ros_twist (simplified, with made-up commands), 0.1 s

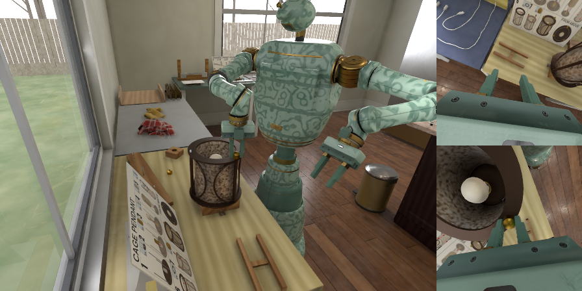R 512 38 269, 0 0 -100, -69 73 0, 24. L 484 337 283, 59 -22 -78, -35 -94 0, 47. Base. Camera 1152 499 698, -68 -58 -45, -66 75 2

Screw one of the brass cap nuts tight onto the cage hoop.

right_twist: {linear: {x: 0.000, y: 0.000, z: 0.000}, angular: {x: 0.00, y: 0.00, z: -0.10}}
right_gripper: {position: 0.039}
left_twist: {linear: {x: 0.000, y: 0.000, z: 0.000}, angular: {x: 0.00, y: 0.00, z: 0.00}}
left_gripper: {position: 0.047}
cmd_vel: {linear: {x: 0.000, y: 0.000}, angular: {z: 0.00}}
